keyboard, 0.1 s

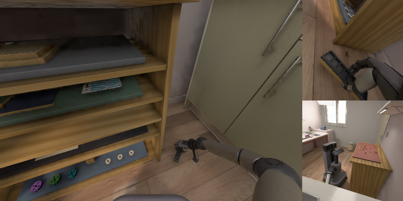R 202 748 344, 0 100 0, -84 0 55, 28, tips 12 19 104, 20 59 105, 5 60 105, -8 36 47. Base. Head 0 40. Camera 809, 0 64 76, 100 0 0

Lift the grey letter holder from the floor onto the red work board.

> r4 x15
